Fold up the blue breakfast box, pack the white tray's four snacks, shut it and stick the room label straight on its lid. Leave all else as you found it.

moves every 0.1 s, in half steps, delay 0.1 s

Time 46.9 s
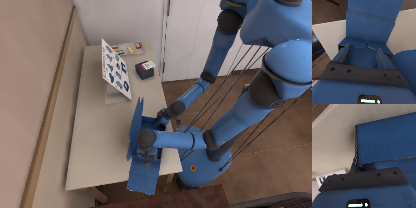C553 R505743397449586509484500401013e588691451 L496731336502600500401502514077e572688343

L499462559514464499460
L502482578521454498500
L505494584524450492460
L505498584525450486460
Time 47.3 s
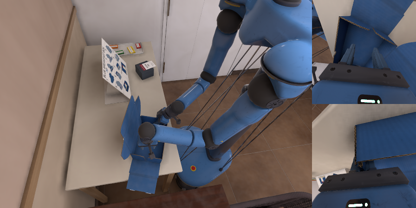C553 R505743398449586508484500401013e589691452 L496725353502599515402505481038e572688345

L503498582524452482462
L503496582522454478500
L505496582521454473500
L505496582520454471500
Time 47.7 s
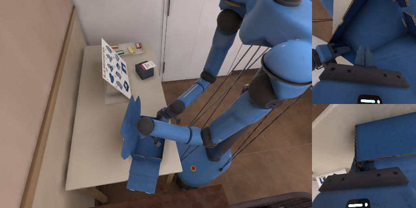C553 R505743398449586508484500401013e589691452 L497724369508595531414522454000e570688346

L503496584521452475500
L502498586520452481500
L505514591515462486500
L508528589510476492500
